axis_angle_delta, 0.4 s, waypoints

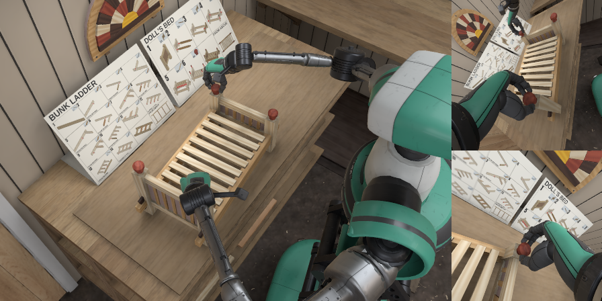R 593 -306 210, 1 0 -100, 94 -35 1, 24, tips 13 25 124, 25 64 125, 5 65 125, -10 41 57, -22 41 51. L 447 145 275, 1 0 -100, -45 89 0, 24, tips 15 -25 124, 24 -64 125, 6 -65 124, -9 -41 57, -22 -41 52. Base. Camera 184 659 1320, 21 -54 -82, -93 -36 0

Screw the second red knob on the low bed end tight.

right position: 0.1 0.0 -0.2; rotation: -0.20 0.35 -0.92 0.8; gripper: 0.9; thumb: 0.7 2.7 -0.9; index: -0.3 -1.4 -0.5; middle: 0.0 -1.3 -0.5; ring: -0.1 0.1 -0.1; little: 0.0 0.0 -0.1
left position: 0.1 0.0 -0.1; rotation: 0.06 -0.02 -1.00 1.6; gripper: 0.9; thumb: 0.2 -2.6 -0.9; index: -0.2 1.1 -0.4; middle: 0.0 1.2 -0.5; ring: -0.1 -0.3 -0.1; little: 0.0 -0.1 -0.1
base: 0.0 0.0 0.0
